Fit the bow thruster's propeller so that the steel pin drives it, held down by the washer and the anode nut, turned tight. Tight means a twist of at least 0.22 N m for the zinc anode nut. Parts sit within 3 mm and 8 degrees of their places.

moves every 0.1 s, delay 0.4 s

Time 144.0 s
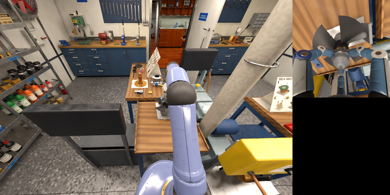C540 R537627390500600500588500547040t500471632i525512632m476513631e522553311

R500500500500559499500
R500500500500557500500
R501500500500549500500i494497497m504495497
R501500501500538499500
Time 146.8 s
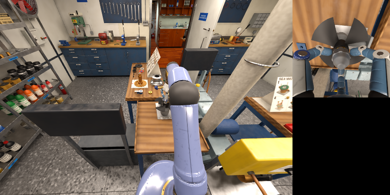C540 R538627390500600501521499598050t500466635i528516634m471516634e527551310

R500500500499441500500
R500500500500441500500
R500499500500440501500
R500500500500441500500
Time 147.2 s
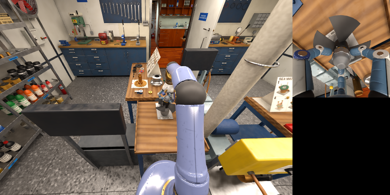C540 R538627390500600501438500578050t500466635i528516634m471516634e532551310

R500500500500441500500
R500499499500441500500
R500499500500441500500
R500500500500443500500
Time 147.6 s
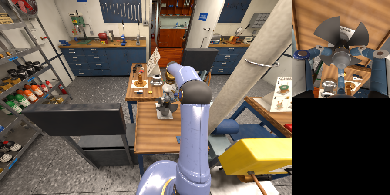C540 R538627390500600500400500501050t500466635i528516634m471516634e536551310

R500500500500450501500
R500500500500461501500
R500500500500478500500
hold
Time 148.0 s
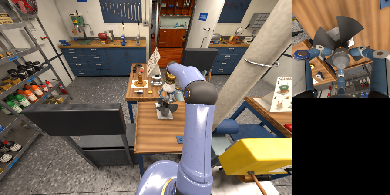C540 R538627390500600500435500424050t500466635i528516634m471516634e541552310

hold
hold
R500500500500503500500t500506498i496498498m505498498
R500500500500506500500t500512498i491495498m509495498
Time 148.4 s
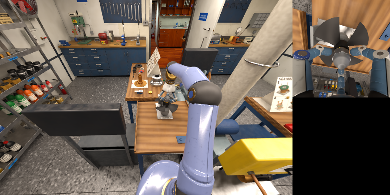C540 R538627390500600500477500403050t500466635i528516634m471516634e543552310

R500499500500511500500t500502499i498499499m502499499e495498499
R501499500500519500500t500500499i497499499m503498499
R500500499500536500500t500503497i494497496m506496496
R500500500500551500500i492496496m508495496
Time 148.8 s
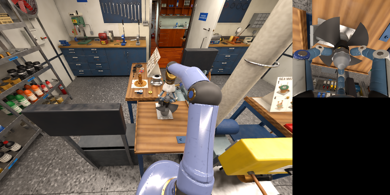C540 R538627390500600500474500404045t500469634i527515633m473515633e542552310

R500500500500558500500t500509496i489495495m511493494
R500499500500559500500
R500499500500560500500t500508497
R500499500500560499500m510492494
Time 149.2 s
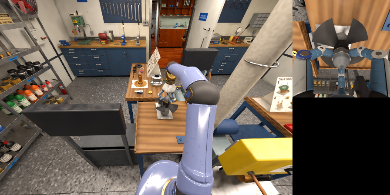C540 R538627390500600500438500422042t500471633i525513633m475515633e539551310

R500499500500560499500
R500499500500559500500
R500499501500559500500
R501499501500559500500
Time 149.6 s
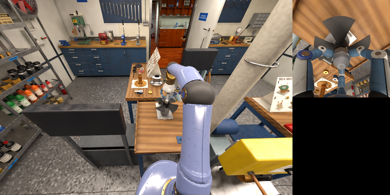C540 R538627390500600500400500498040t500472632i525514632m476515633e535551309

R501500500500559500500
R501500500500560500500
R501499500500560500500
R501499500500560500500
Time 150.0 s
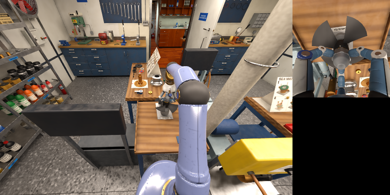C540 R538627390500600500444500583040t500472633i525513633m476514633e531551310

R501500500500559500500e487503502
R501500500500559500500
R501500500500559500500
R501500500500560500500
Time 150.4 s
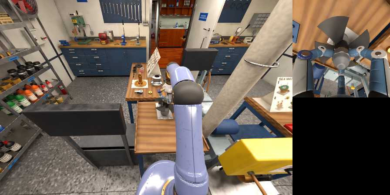C540 R538627390500600500518500598040t500472633i525513633m476514633e527551310

R501500500500560499500
R501500500500559499500
R501500500500559500500
R501500500500560500500
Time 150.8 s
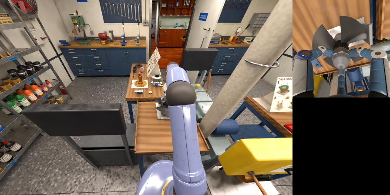C540 R537627390500600500587500549040t500472633i524513633m475514633e522553311

R501500500500560500500
R500500499500557500500
R500500499500550500500
R500499500499539500500
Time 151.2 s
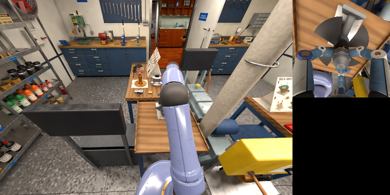C540 R538627390500600500589500454040t500472633i524513632m475514633e518554312

R500499500499522500500
hold
hold
hold
